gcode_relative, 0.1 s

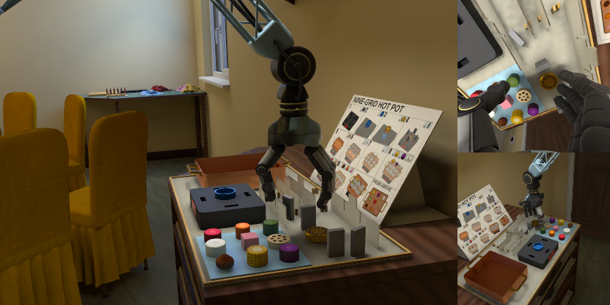R 780 -208 105, 2 -2 -100, 73 -68 2, 95, tips 0 -60 176, 30 58 178, 0 58 178, -30 58 178. Camera 254 -1009 424, 40 89 -23, 90 -42 -4

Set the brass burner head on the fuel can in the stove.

G91 G1 X4.3 Y-10.0 Z-5.4 A0.1 B0.2 C0.2 S95.4
